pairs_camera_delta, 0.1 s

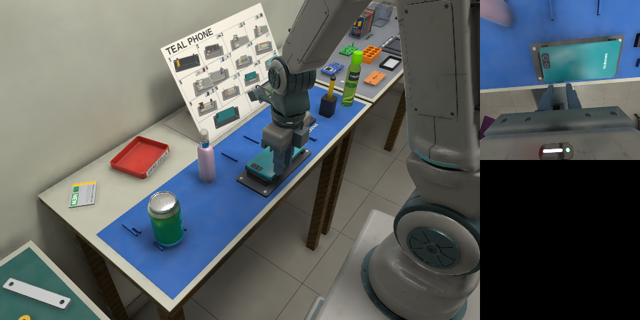R 95 10 826, 0 75 66, 63 -52 58, 24. Base. Camera 1359, 0 -75 -67

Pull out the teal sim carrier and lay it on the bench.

position x=+1 y=+3 z=+2 | base forward=+0 left=+0 turn_left=+0.0
